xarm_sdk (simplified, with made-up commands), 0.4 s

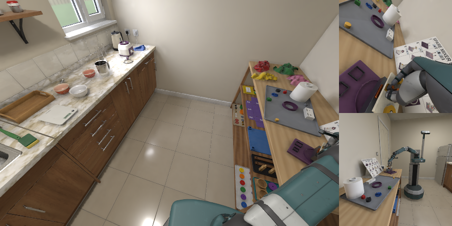R 571 -590 131, -6 -10 -99, 75 -66 2, 6, tips 15 31 124, 15 63 125, 6 42 72. Base. Camera 19 190 780, 69 15 -71, 21 -98 0
arm.set_servo_cartesian([570.6, -590.1, 130.5, 178.7, 6.6, 48.5])
arm.set_gripper_position(58)
arm.move_thumb(15.4, 31.1, 124.2)
arm.move_index(15.4, 63.2, 125.4)
arm.move_middle(6.5, 42.0, 72.1)
base.move(0.0, 0.0, 0.0)

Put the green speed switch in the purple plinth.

arm.set_servo_cartesian([594.6, -556.6, 164.4, 178.6, 6.7, 51.5])
arm.set_gripper_position(63)
arm.move_thumb(15.2, 31.1, 124.2)
arm.move_index(15.7, 62.6, 125.3)
arm.move_middle(6.4, 42.8, 73.3)
base.move(0.1, 0.0, 0.0)
